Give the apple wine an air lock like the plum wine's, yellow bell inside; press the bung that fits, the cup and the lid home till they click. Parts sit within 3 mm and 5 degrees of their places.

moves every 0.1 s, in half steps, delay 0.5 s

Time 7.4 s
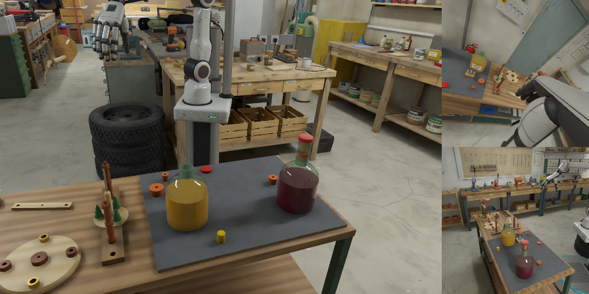C527 R397556569500600500490500400136t521485675i530648677m506649678r482650673l460647646e477503665

hold
B505500500
B518500500
B534500500
B546500500
B552500501
R500500498 B550500501
B539500500
B523500500
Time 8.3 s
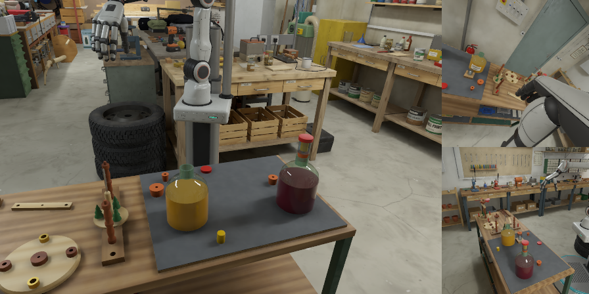C527 R396556560500600499490499400136t521484675i530648677m506649678r482650673l460647646e477503658

hold
hold
hold
hold
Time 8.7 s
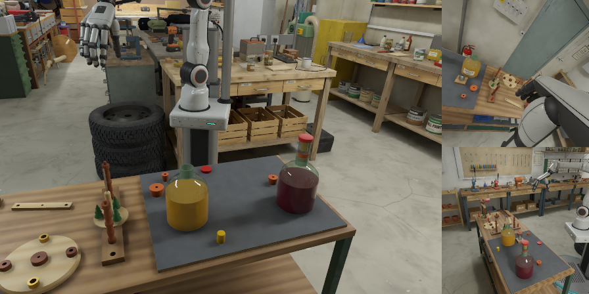C527 R394557541500600500490500400136t521484675i530648677m506649678r482650673l460647646e474503637

hold
hold
hold
hold
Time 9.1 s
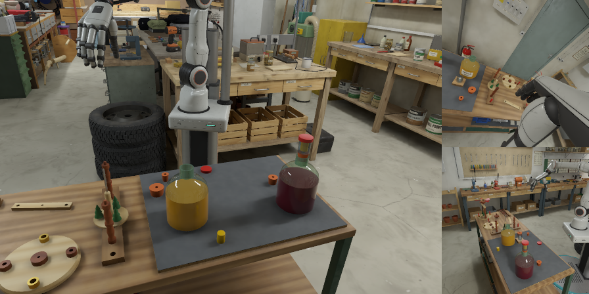C527 R394556540500600500490500400136t521484675i530648677m506649678r482650673l460647646e474503635

Rr500499500
Ri501500500m501500500r500478502l501493503
Ri503500500m502500500r501439488l503462509
Ri503500500m503500500r503413448l509419487
Rr503435425l509418448
Rr502473439l505453435
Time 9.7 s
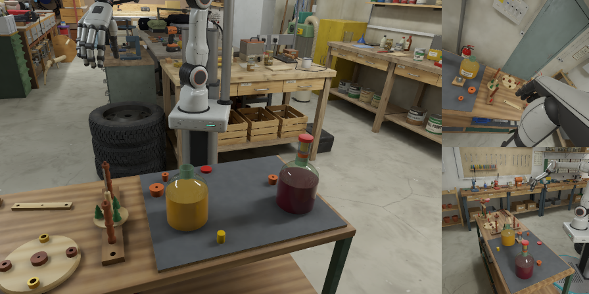C527 R394556540500600500491500400136t521485675i530648677m506649678r482649673l460647646e474503635

Ri501500500r501498472l501490458
Rl501503483
R502500500t500501500i500496501m500498500r500501497l501502493
R518512485500502500500t500507501i500490501m500493500
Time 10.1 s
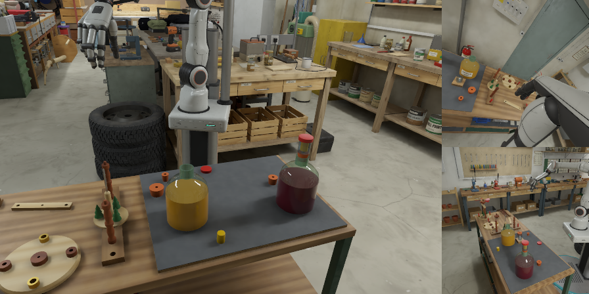C527 R394556540500600500490500400136t521484675i533648677m509649678r485556610l469555616e474503635

R537526467t500512501i500486501m500488500r500500499
R557540456500504500500t500515501i500488500m500488500
R573548451500508500500t500513500i500489500m500488500
R581550452498510500500t500513500i500490500m500488500
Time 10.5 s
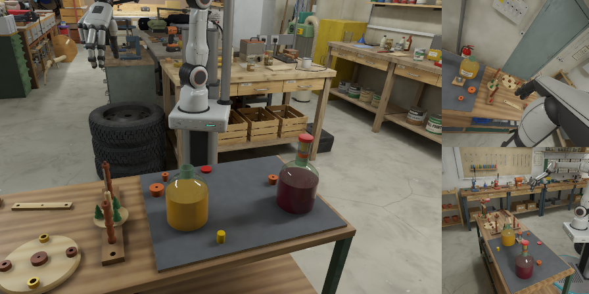C527 R395557539500600500490500400136t521485675i533645678m509648678r486557594l470556586e474503635

R586550455498508500500t500513500i500489500m500488500
R586550459498508500500t500513500i500489500m500488500
R587550463498510500500t500511500i500489500m500488500
R589550465498512500500t500510500i500489500m500488500
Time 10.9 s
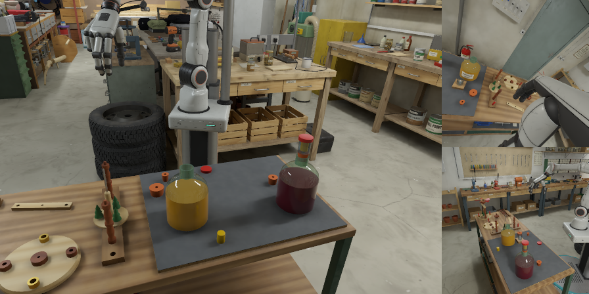C527 R406564531500600501487501401110t522501677i533630678m509634678r486557594l470556585e476503639

R592550466496512501500t500510500i500488500m500488500
R592550468498512500500t500509500i500495500m500490500
R593550472498512498500t500502500i500495500m500495500
R591550475498512498500t500502500m500497500
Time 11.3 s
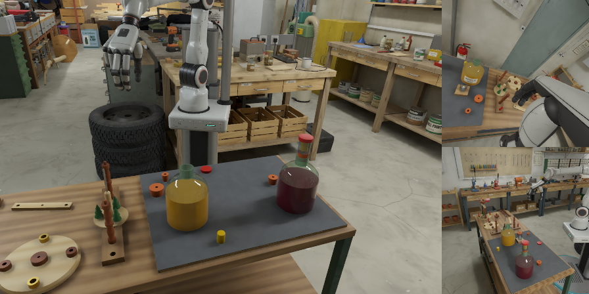C527 R424576522500600501479501402079t522517677i533616678m509619678r486557594l470556585e476504645

R591550477498512498500t500500499
R593550476498514498500t500510499i500495499m500495499r500500498l501500498
R594550478500514498500t500502500i500500499m501500500r500500501l501500500
R594550480500514498500i500501500r500500501
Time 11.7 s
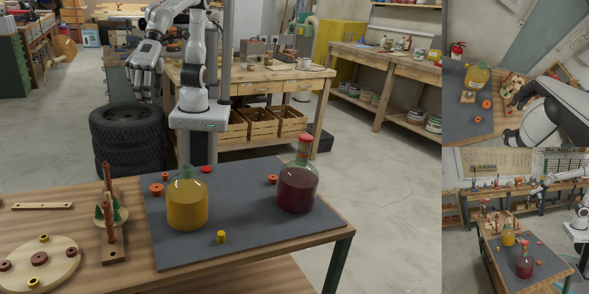C527 R446588514499600501469501405058t522526677i533605678m509606678r486557594l470556585e472504647

R592548482498514498500r500500501l500500501
R595548484498514498500
R593548484500514498500
R595550486500514498500
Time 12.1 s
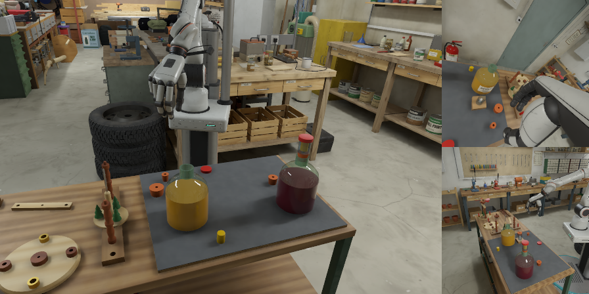C527 R464598510499600501461500408049t522532676i533601678m509602677r486557593l470556584e467503640

R593550488500514498500
R594548490500512498500
R594548490499512496500
R594548492499512496500
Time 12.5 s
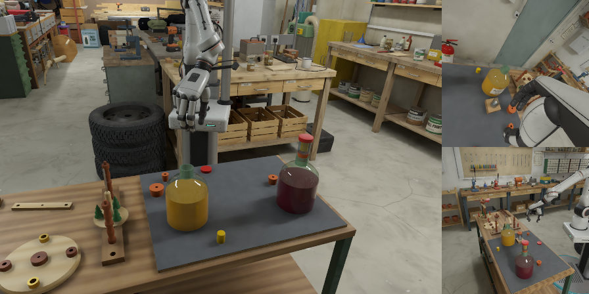C527 R485609506499600500451500413054t521529676i533604678m509604678r486557594l470556585e469502627

R594548494500512498500
R595550496500510498500
R591548497500510498500
R593548499502510498500
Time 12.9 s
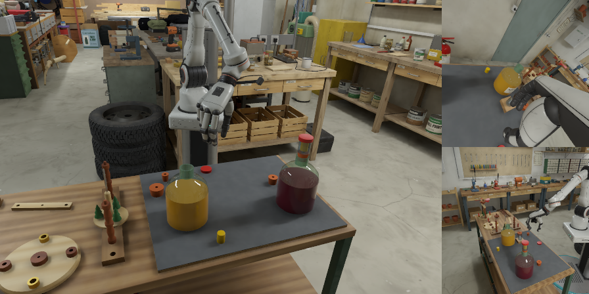C527 R506620503499600500442499418054t521529676i533604678m509604678r486557594l470556585e478505613

R593548499502508498500
R593552501500508498500
R589550501500508498500
R578546503500506498500
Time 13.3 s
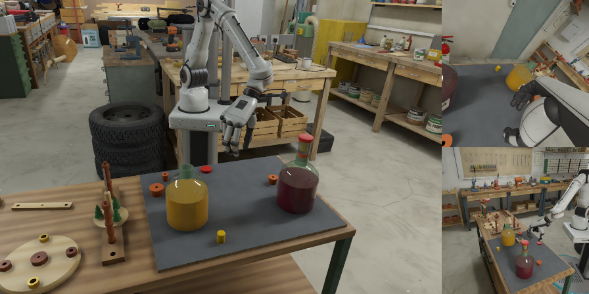C527 R526631502499600500435499424054t521529676i533604678m509604678r486557594l470556585e491511600

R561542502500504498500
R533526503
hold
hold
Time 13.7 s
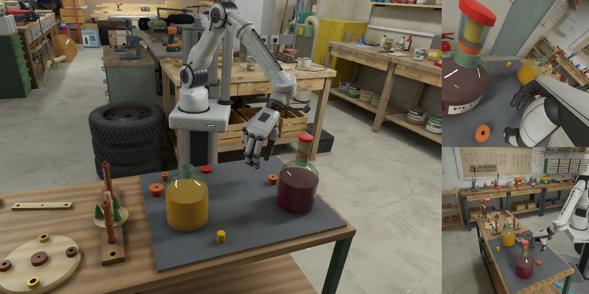C527 R547642502499600501430500428054t521529676i533604678m509604678r486557594l470556585e506521591

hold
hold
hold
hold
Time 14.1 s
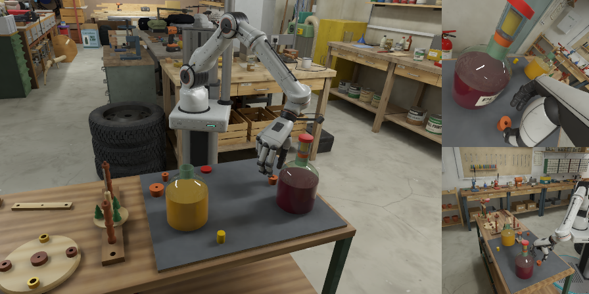C527 R556648502499600501429500430054t521529676i533604678m509604678r486557594l470556585e513527588

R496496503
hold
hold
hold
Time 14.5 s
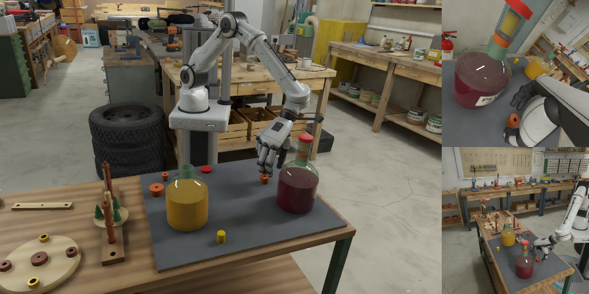C527 R556648502500600500429500430054t521529676i533604678m509604678r486557594l470556585e513527588

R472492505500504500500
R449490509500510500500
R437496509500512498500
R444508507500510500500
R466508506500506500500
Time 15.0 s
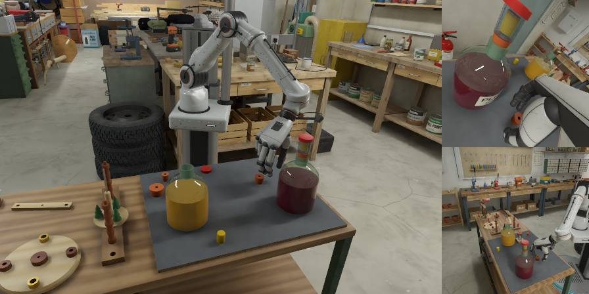C527 R555648502500600500429500430054t521529676i533604678m509604678r486557594l470556585e513527589

R488502504
hold
R498498502
R498502500
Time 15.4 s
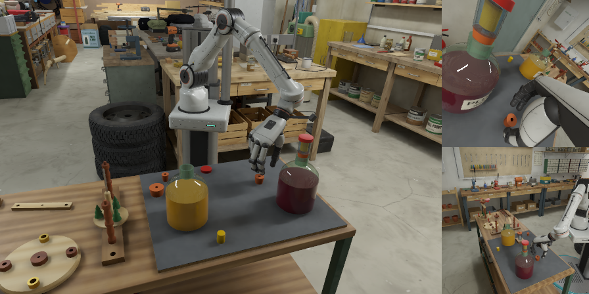C527 R545647503501600500424501435054t521529676i533604678m509604678r486557594l470556585e508523590

R496522501500502502500
R496542501
R496550503
R498542502498500500500
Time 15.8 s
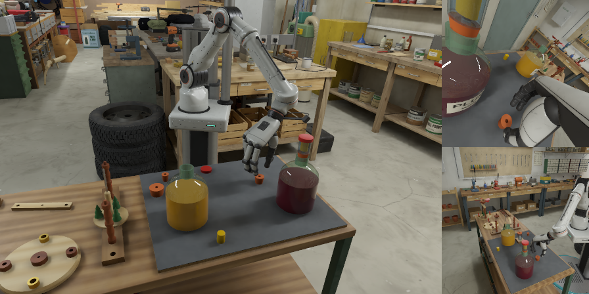C527 R543648503501600500423501436054t522529676i533604678m509604678r486557594l470556585e507523590

R498522502
hold
R498496500
hold
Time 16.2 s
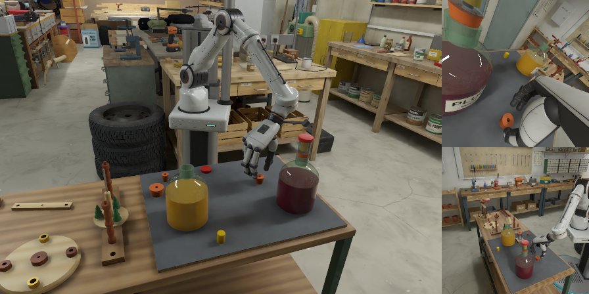C527 R542655503499600501423500437054t522529676i533604678m509604678r486557594l470556585e510526587

Rt500503500i500497500m499497500
Rt500505500i500495500m499495500
Ri500495500m500495500
Rt500504500i500495500m500495500
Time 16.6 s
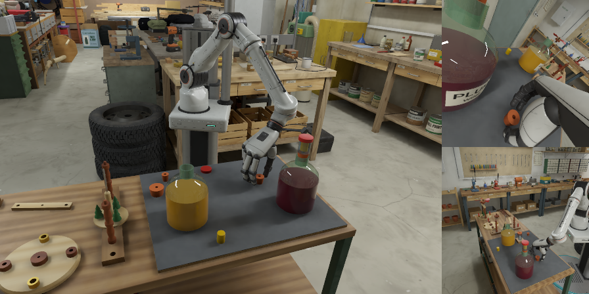C527 R542659504499600500423499436054t522529676i533604678m509604678r486557594l470556585e511528586

Rt500503500i500495500m500495500
Rt500503500i500495500m500495500
Rt500503500i500495500m500495500
Rt500504500i500495500m500495500
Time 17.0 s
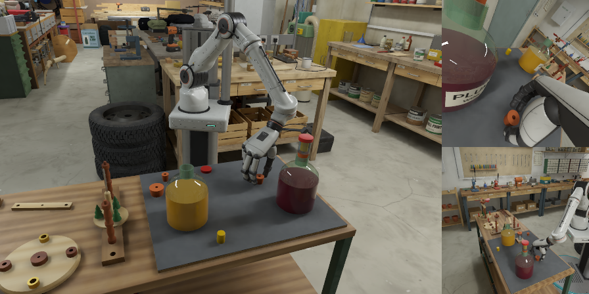C527 R542659503499600500423499436045t522533676i533600678m509600678r486557594l470556585e511528586

Ri500495500m500495500
Rt499499500i500494500m500495500
Ri500494500m500495500
Ri500500499m500495500
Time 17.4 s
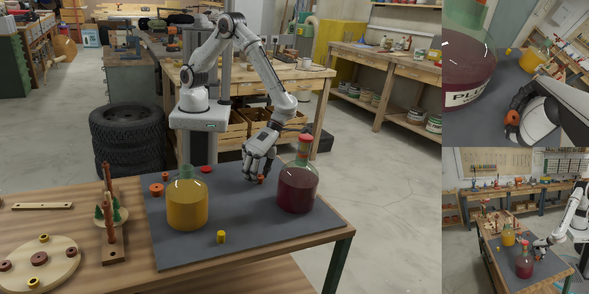C527 R542659503499600500423499436036t522536677i533593678m509594678r486557594l470556585e511528586

Rm500495500
Rt500503500i500498500m500499500
Rt501513498i499492499m500497498r500500498l501500498
Rt502522495i499488498m500493496r500500496l501500496
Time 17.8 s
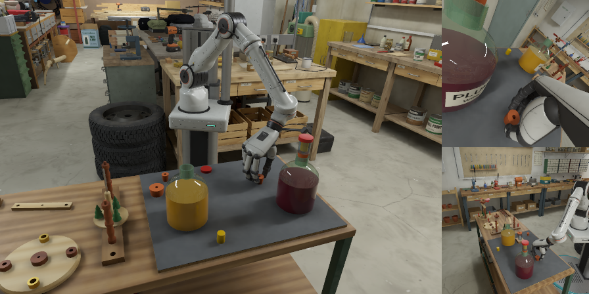C527 R542659503499600500423499436030t521536677i534587678m509588678r486557594l470556585e511528586

R498496502t502527493i498487496m499488495r500500496
R498482500t502518495i498491497m499492496r500500496l501501496
R493462497t502516496r500500496l501501496
R482440487r500501496
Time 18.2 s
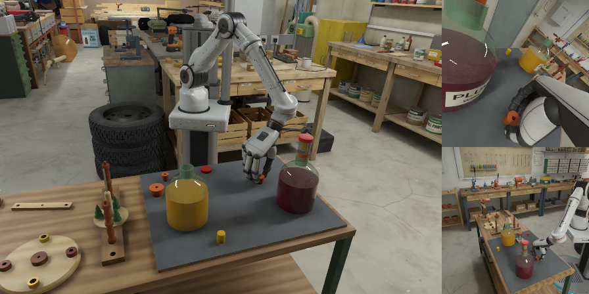C527 R542659503499600500423499436028t521536677i534586678m509586678r486557593l470556584e511528586

R467426475500502500500m500493497r500501496l500501497
R456420465r500501496l500501497
R448422458500502500500r500501496l500501497
R446426454500502500500t502519495i499490497m500492497r499501496l500501497
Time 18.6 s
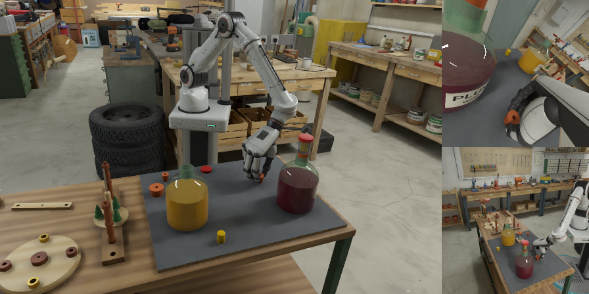C527 R542655503499600500423499436024t521539676i533585678m508585677r486557588l470557579e510526587

R443430453500504500500t502521494i499489496m500491496r499501497l500501497
R439432449t502520495i499490497m500492497r499502498l500501498
R437434450500502500500t501517496i498491497m499493497
R436436448500502500500t501516496i498492497r500502499
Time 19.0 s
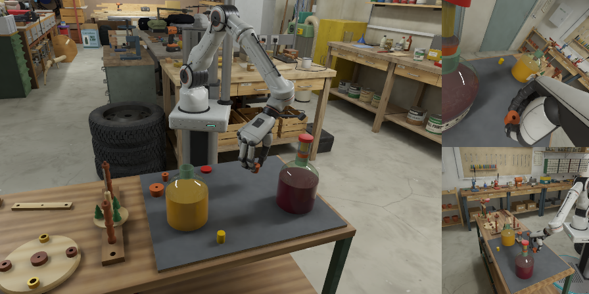C527 R533639495500600500422500437025t521539676i533585678m509585677r486558583l470558575e501520589

R436438446498504500500r500502499
R432442445m500493497
R430446443498504502500
R430450443t502517496i499491497
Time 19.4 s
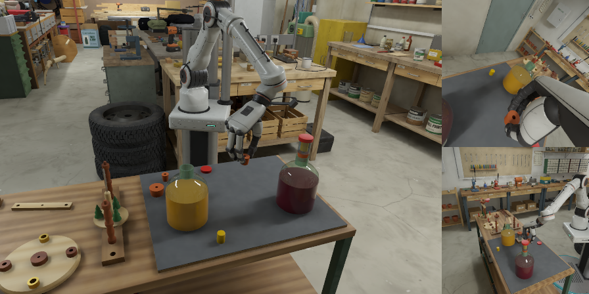C527 R519623483500600501421501439024t521539676i534584678m509585677r486559580l469559572e494517589

R429454441498502500500t502516496
R427462441498502500500t502517496
R425468438498502500500t502516496
R423480438498502500500t502517496
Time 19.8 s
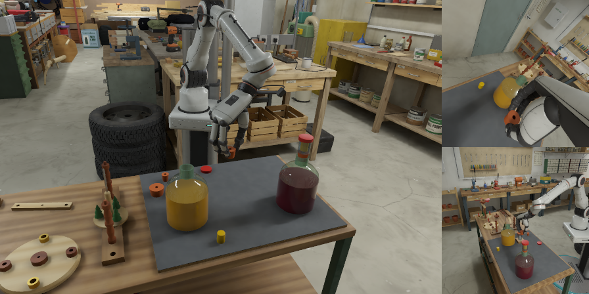C527 R507612472500600501419501441024t521539676i533585678m509585677r486561579l469559572e489517586

R425492442498502500500t502520495i498490497m500491497
R439506451498502500500t502522494i498489496m500490496
R456514465t502523493i497488496
R477512482m499489495
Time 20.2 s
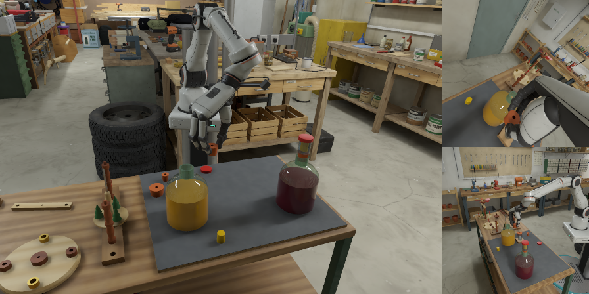C527 R491604458500600501419501442024t521539676i534584678m509585677r486561579l469559572e484521579

hold
hold
Rt502515496i499491497m499493497
hold
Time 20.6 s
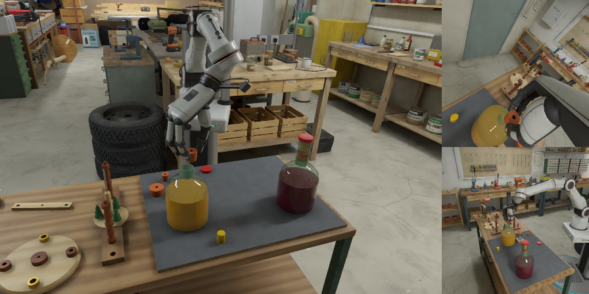C527 R478605447501600501418501443024t521540676i534584678m509585678r486561579l469559572e481527570

hold
R497504505494500501500m500493497
R495508505490500504500
R497512505t502517496
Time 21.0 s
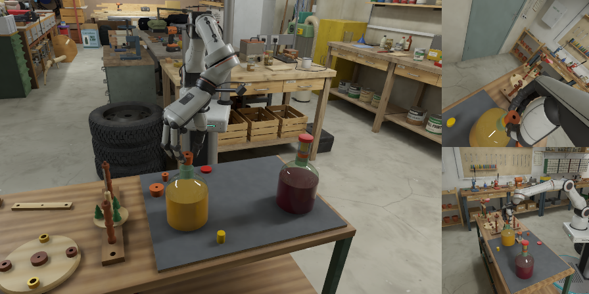C527 R477606446500600500418500443024t521540676i533585678m509585677r486561579l469559572e481527570

R498514502t502516496
R498514502
R498514502
R498514502
R498514502
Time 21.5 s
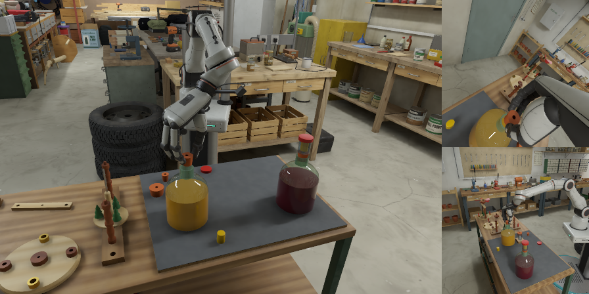C527 R476608446499600496418497443025t521539676i534585678m509585677r486561579l469559572e481525572

R499516504t502518496
R499518504t502521495i498489497m500492497
R498510502t503523494i498488496m500490496
R499498504t502519495i498491497m500492497
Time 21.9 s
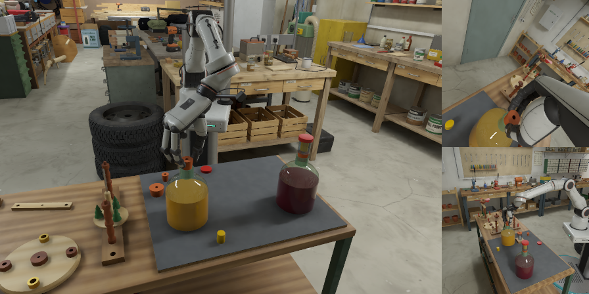C527 R476611446498600496418497443025t521538676i534585678m509585677r486561579l469559572e481526571

Rt501506499i499497499m500497499
R498498502t500499500i500501500m500501500
Rt500499500i500501500
Rt500498500i500502500m500502500
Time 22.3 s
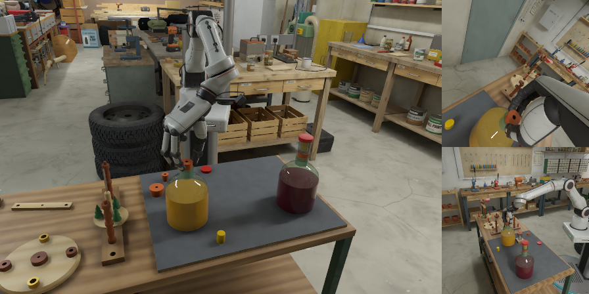C527 R476612446498600496418496443025t521538676i534585678m509585677r486561579l469559572e481526571

Rt500498500i500502500m500502500
Rt500496500i500504500m500504500
Rt500497500m499504500
Rt500500499r500500501l500500501
Rt500503500i500505500m500505500r500499502l500499502
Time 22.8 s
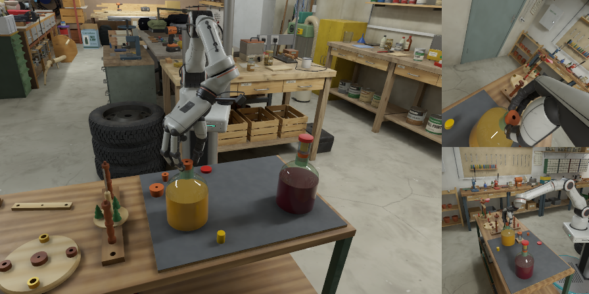C527 R476612446498600496418497443031t521535676i534588678m509588678r486561579l469559572e481526571

R498496502t501504500r500497509l501497507
R498484502r500498506l501498505
R498472502i499496500m500497500r500498511l501498510
R498468502504502497500t500500501m500496500
R498474502508502497500i500495500m500496500l501499505
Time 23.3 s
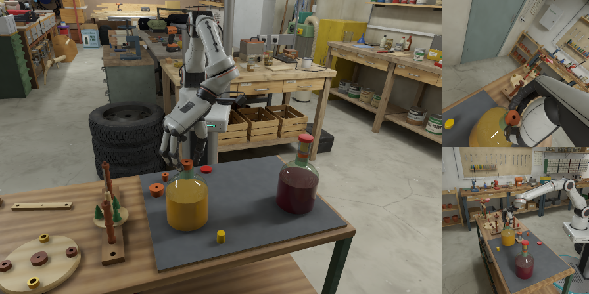C527 R476612446498600496418497443037t521534676i534592678m508592678r486560580l469559573e481526571

R498486502t500503500i500499500m501500500
Rt501512498i500495499m500496499r500500498l501500498
Rt500506500i500499500m500498501r500500501l501500500
R498498502t500506500i500497500m500495500r500500501l500500501
